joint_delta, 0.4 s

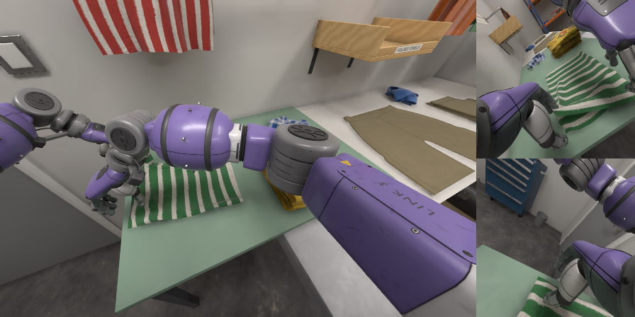R joints 109 -12 -85 73 91 -60 -24, 384 281 883, 0 0 -100, -26 96 0, 52, tips 15 14 125, 21 80 126, 4 81 126, -13 81 121. L joints 94 63 -59 73 110 -76 -65, 544 351 881, 0 0 -100, -36 93 0, 52, tips 15 -13 124, 21 -81 125, 4 -81 125, -12 -81 121. Torso joints 366. Base. Head 0 45. Camera 186 0 1248, 71 0 -71, 0 -100 0

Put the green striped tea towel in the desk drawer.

R500512503510501497498508t500493500i500507500m500506500r500507500 L496501501498501501496510t500508500i500493500m500493500r500492500
